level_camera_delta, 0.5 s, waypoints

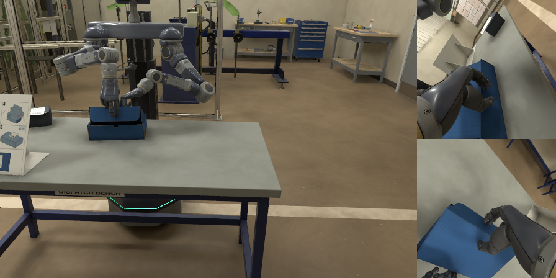R -408 458 1381, -4 92 38, 9 39 -92, 49, tips 15 15 124, 24 78 125, 6 81 126, -10 41 67, -21 39 60. L -402 534 1540, -10 94 -32, 95 19 26, 22, tips 15 -28 124, 24 -66 125, 7 -65 125, -10 -40 66, -21 -39 59. Base. Camera 601, 1 40 92, 100 -2 0

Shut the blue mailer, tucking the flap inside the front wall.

R500534508519499502497t500500501i500500500m500496499r500500499l500500500 L500500500500500500501t500500500i500500500m500498500r500500500l500500499 B500500500
